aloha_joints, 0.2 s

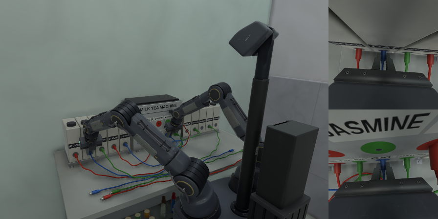R joints -38 51 -33 81 -4 28 19, 645 -72 72, 51 0 -86, 0 -100 0, 14. L joints 26 40 6 68 -14 38 -20, 647 449 72, 50 0 -87, 0 -100 -1, 14. Torso joints 428. Base. Camera -469 657 632, 82 -50 -27, -52 -86 3
[0.460, 0.691, 0.105, 1.187, -0.240, 0.655, -0.357, 0.12, -0.658, 0.897, -0.576, 1.420, -0.076, 0.486, 0.330, 0.13, 0.428, 0.000, 0.000, 0.000]

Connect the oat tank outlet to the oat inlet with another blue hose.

[0.461, 0.688, 0.105, 1.190, -0.240, 0.658, -0.358, 0.26, -0.660, 0.892, -0.578, 1.429, -0.077, 0.485, 0.330, 0.22, 0.428, 0.000, 0.000, 0.000]
